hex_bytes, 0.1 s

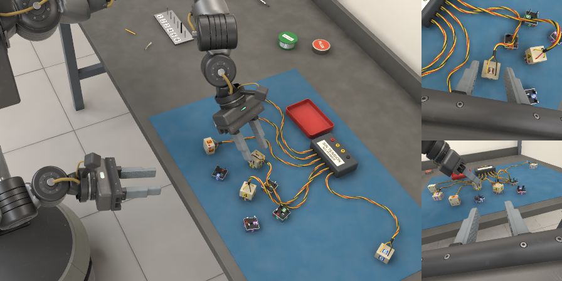R -85 977 753, 95 19 24, 27 -13 -95, 43. L 140 1016 882, 44 79 -43, -70 0 -72, 43. Camera 1061, 3 75 67, 100 -4 0

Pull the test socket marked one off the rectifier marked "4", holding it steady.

8008008008008008009BB7ED7FC83C8008008009D0
